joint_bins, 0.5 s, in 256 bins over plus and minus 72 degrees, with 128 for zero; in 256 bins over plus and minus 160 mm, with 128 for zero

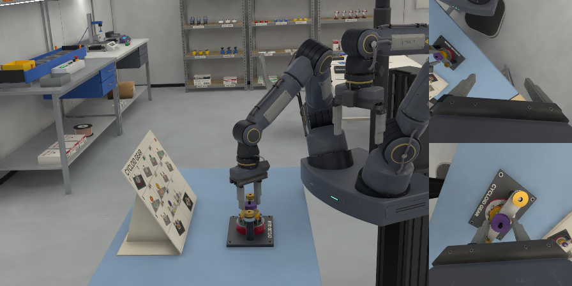R joints -60 62 -49 93 32 51 82, 453 12 100, 0 0 -100, 98 22 0, 50. L joints -21 -11 -22 97 -24 93 16, 311 351 382, 0 0 -100, -31 95 0, 110. Torso joints 583. Base. Camera 1111 1427 775, -35 -89 -29, -92 38 -5

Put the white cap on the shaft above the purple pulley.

125 119 122 127 122 137 130 115 128 128 128 128 128 128 128 255 128 128 128 128
